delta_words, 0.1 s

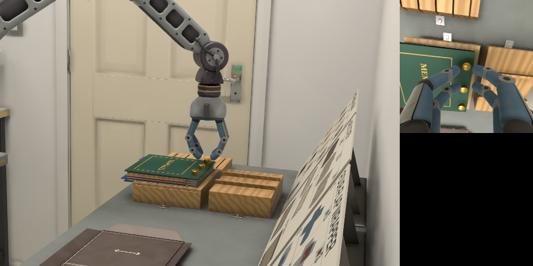R 32 376 1540, 0 100 0, 99 0 -13, 22, tips 18 -19 147, 18 19 147, -18 19 147, -18 -19 146. Camera 1304, 1 21 98, 100 -4 0

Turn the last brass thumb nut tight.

R down 5 open 1t500500500i500500500m500500500r500501499
